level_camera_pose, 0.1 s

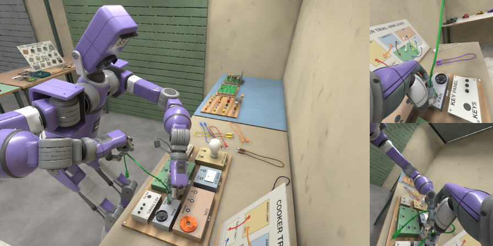R -183 428 535, 34 87 36, 61 -49 62, 0, tips 18 39 107, 19 52 109, 6 45 64, -10 43 57. L -54 624 529, -29 95 -14, -33 4 94, 0, tips 18 -36 107, 19 -52 108, 6 -44 63, -10 -42 56. Base. Camera 694, 0 50 86, 100 -1 0
R454607384534587536561451562000t500500500i500500500m500500500r500500500 L486656382471595486467504594000t500500500i500500500m500500500r500500500 B500500500

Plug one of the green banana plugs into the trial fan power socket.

Rt501506497i502495496m500500499 L486657382t501490494i502511493r500500501
